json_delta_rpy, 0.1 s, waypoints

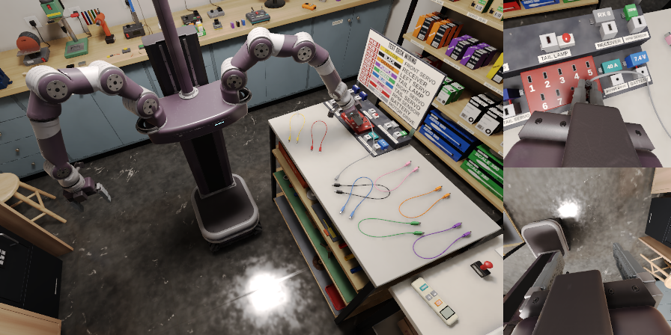R 238 -499 121, 0 0 -100, 0 -100 0, 94. L 260 729 65, 27 53 -80, 89 -45 0, 10. Base. Camera 1008 -71 978, -60 18 -78, 38 92 -8

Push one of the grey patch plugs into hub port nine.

{"right": {"position": {"x": 0.6, "y": -0.7, "z": -0.6}}, "left": {"position": {"x": 0.1, "y": 0.2, "z": -16.1}, "rotation": {"roll": -0.4, "pitch": 0.1, "yaw": 0.0}, "grip": 0.00}, "base": {"forward": 0.1, "left": -0.3, "turn_left": 0.0}}
